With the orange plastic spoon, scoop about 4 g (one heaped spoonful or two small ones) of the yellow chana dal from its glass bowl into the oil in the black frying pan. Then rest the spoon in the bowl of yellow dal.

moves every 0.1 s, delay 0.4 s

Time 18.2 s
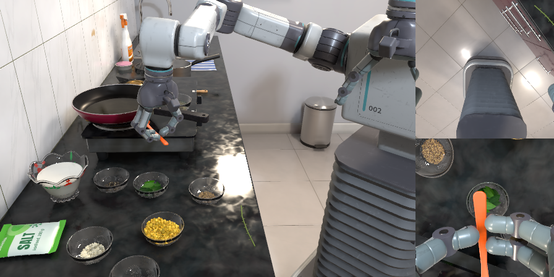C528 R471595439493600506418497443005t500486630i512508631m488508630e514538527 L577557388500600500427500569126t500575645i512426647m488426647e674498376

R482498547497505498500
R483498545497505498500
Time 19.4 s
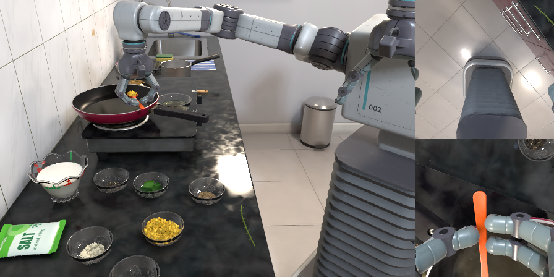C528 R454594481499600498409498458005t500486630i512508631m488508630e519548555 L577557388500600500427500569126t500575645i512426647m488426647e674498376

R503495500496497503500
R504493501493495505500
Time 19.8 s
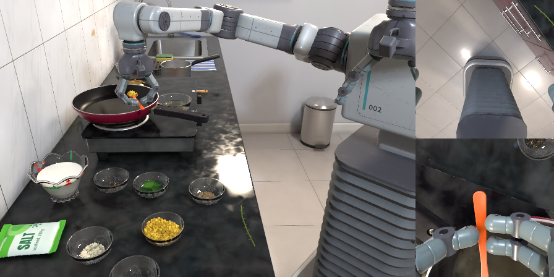C528 R454594481498600498409498458005t500486630i512508631m488508630e519549555 L577557388500600500427500569126t500575645i512426647m488426647e674498376

R509493504481490509500
R508493505480491509500
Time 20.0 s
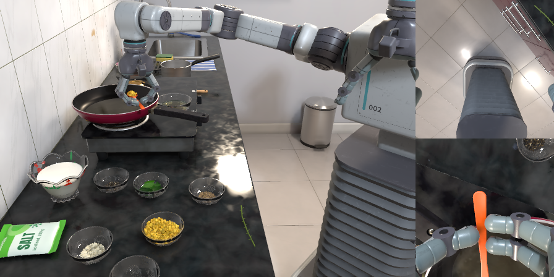C528 R454593481496600494411494456005t500486630i512508631m488508630e520550558 L577557388500600500427500569126t500575645i512426647m488426647e674498376

R507493506480492508500
R507493507479492507500e523528524
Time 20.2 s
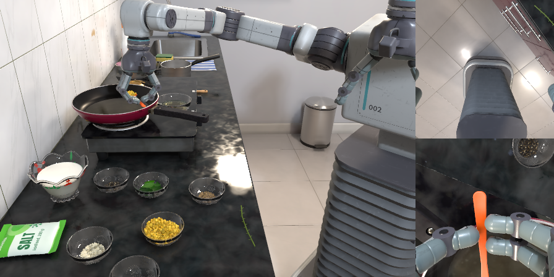C528 R455592481491598484414484452005t500486630i512508631m488508630e523555565 L577557388500600500427500569126t500575645i512426647m488426647e674498376

R507493507479492506500e522529521
R506493508478493505500e522529518
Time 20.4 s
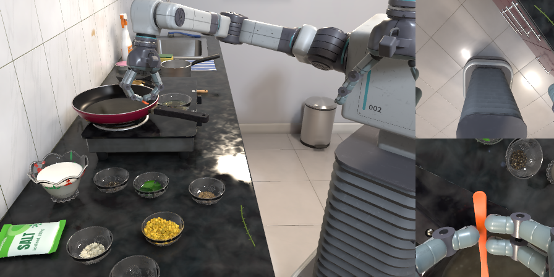C528 R457591482486594470419472449005t500486630i512508631m488508630e528560572 L578556388500600500427500569126t500575645i512426647m488426647e674498376

R505494509478494503500
R504493510478494502500
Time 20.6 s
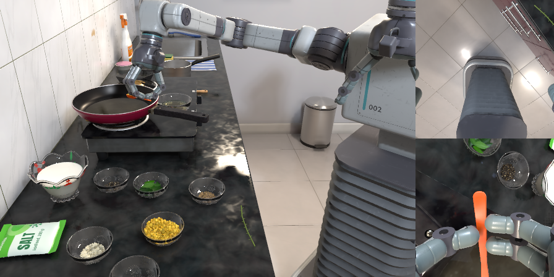C528 R458589483483588456424459449005t500486630i512508631m488508630e533566578 L577557388500600500427500569126t500575645i512426647m488426647e674498376

R503492510477495502500
R503493511477496500500
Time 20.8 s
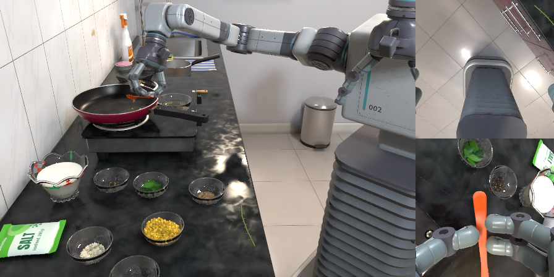C528 R459588484482579441429448452005t500486630i512508631m488508630e538573582 L577557388500600500427500569126t500575645i512426647m488426647e674498376

R502494511477497498500
R501493510477498497500
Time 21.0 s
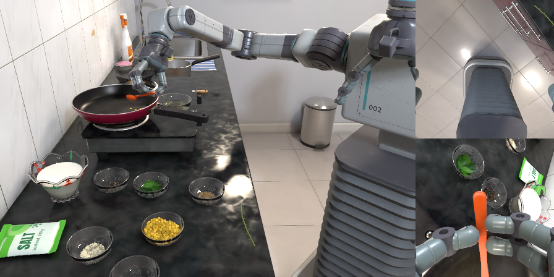C528 R460587486483568429432440458005t500486630i512508631m488508630e543578585 L577557388500600500427500569126t500575645i512426647m488426647e673498376

R499493511478499495500e508515500
R498493511478499493500
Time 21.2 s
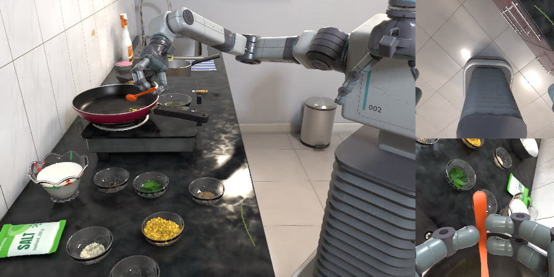C528 R460585487485555418434433467005t500486630i512508631m488508630e547583586 L577557388500600500427500569126t500575645i512426647m488426647e673498376

R497492511478500492500t500508495i500495498m500495497
R496493510479501491500
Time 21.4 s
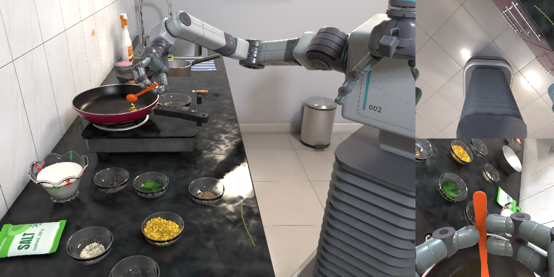C528 R460584490488541409433429477005t500486630i512508630m488508630e550587587 L577557388500600500427500569126t500575645i512426647m488426647e673498376

R495493509480503489500
R495494508482503487500
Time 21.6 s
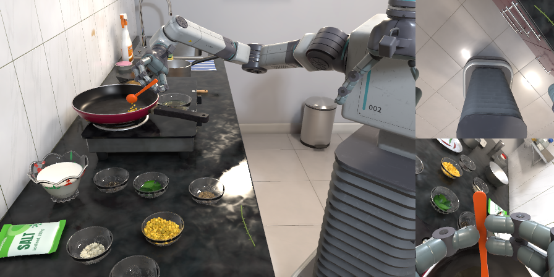C528 R459582492490526404430429488005t500486630i512508630m488508630e551590587 L577557388500600500427500569126t500575645i512426647m488426647e673498376

R496495507486503488500
R496495505490503490500
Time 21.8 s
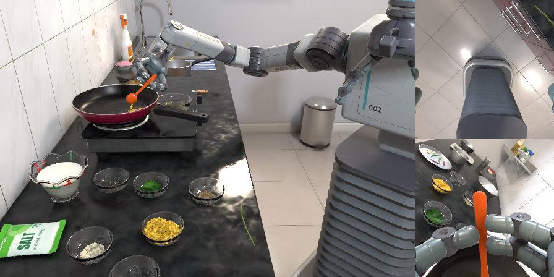C528 R458581494490511401426433500005t500486630i512508631m488508630e552594586 L577557388500600500427500569126t500575645i512426647m488426647e673498376

R498496503493502493500
R499497502495502495500
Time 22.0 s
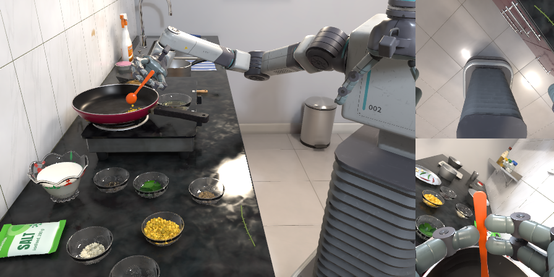C528 R457579496488498401421440510005t500487630i512508631m488508630e554597585 L577557388500600500427500569126t500575645i512426647m488426647e673498376

hold
R502498500500500500500
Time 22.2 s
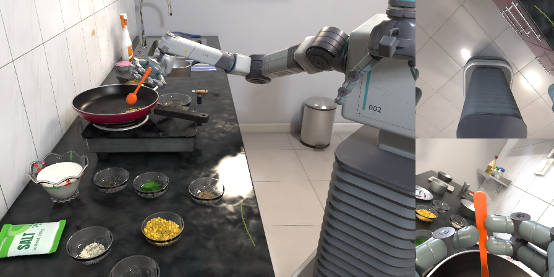C528 R455578497486490402416448517005t500487630i512508631m488508630e554599585 L577557388500600500427500569126t500575645i512426647m488426647e673498376

R503498499503499503500
R505498497506498507500
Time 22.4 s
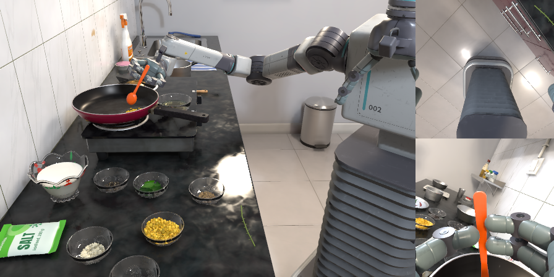C528 R455578498484486402414453521005t500487630i512508631m488508630e555600584 L577557388500600500427500569126t500575645i512426647m488426647e674498376

R509499494512496512500
R511500492518495515500e492486502
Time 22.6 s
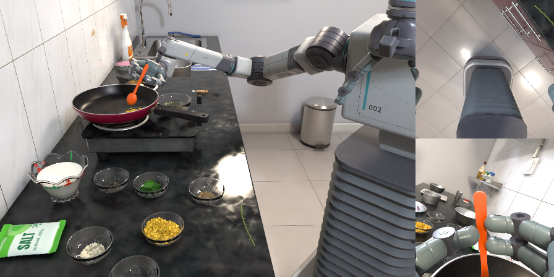C528 R454578498483485403414455522005t500487630i512508631m488508630e555600584 L577557388500600500427500569126t500575645i512426647m488426647e673498376

R511500489522496516500
R509500488525497514500
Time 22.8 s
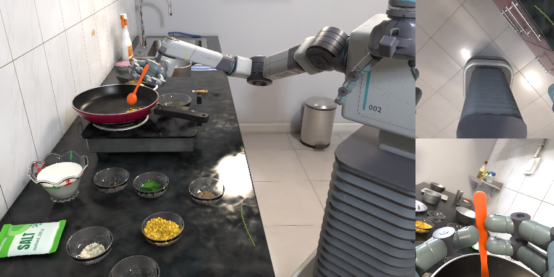C528 R455578498484487402415452520005t500487630i512508631m488508630e554599585 L577557388500600500427500569126t500575645i512426647m488426647e673498376

R508501487528499511500
R506501486529501508500
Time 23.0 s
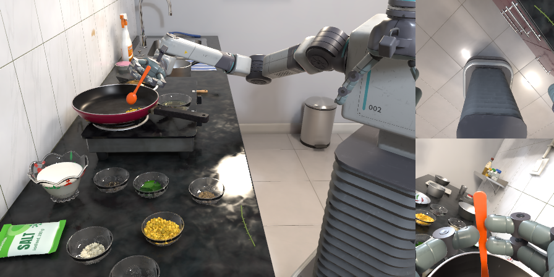C528 R457579496488496401419442512005t500487630i512508631m488508630e553596585 L577557388500600500427500569126t500575645i512426647m488426647e673498376

R503500486528502506500e484472498
R502500487526503503500e482476494
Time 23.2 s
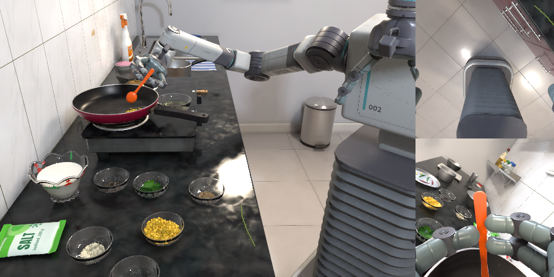C528 R459580494490511401426432499005t500487630i512508631m488508630e552591587 L577557388500600500427500569126t500575645i512426647m488426647e673498376

R501499491520503501500
R501499495513502501500
